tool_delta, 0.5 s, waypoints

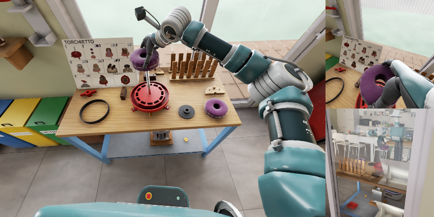R -84 317 499, -49 87 -7, -14 -1 99, 96, tips 15 -17 119, 22 120 115, 4 121 116, -13 118 115, -28 111 97. Base. Camera 630, 0 82 58, 100 0 0

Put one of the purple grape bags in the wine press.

R496500506500500500500t500530506i497480507m503487503r502492503l500501499 B500500500
